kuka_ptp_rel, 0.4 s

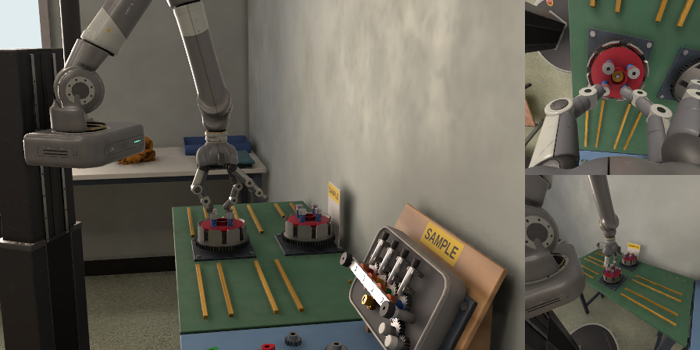R joints -38 28 -7 138 9 16 -20, 362 181 141, 1 0 -100, 82 57 1, 27, tips 0 -27 176, 30 124 158, 0 24 178, -30 124 157. Torso joints 930. Base. Camera 1012 -1365 594, -31 93 -22, 95 32 -1

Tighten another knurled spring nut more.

PTP_REL {A1 11.85, A2 -0.52, A3 11.15, A4 1.21, A5 -20.30, A6 -1.10, A7 -31.80}
GRIP(26.9)
